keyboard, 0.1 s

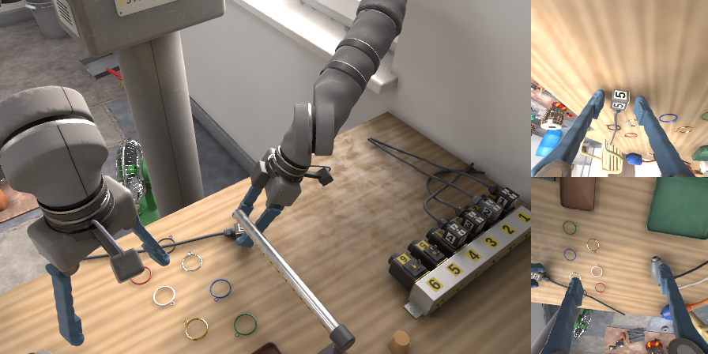R -190 489 290, 0 100 0, -60 0 -80, 124. L -41 641 519, -47 88 -7, 16 0 -99, 50. Camera 665, 0 70 71, 100 0 0

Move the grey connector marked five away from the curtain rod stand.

L> x40
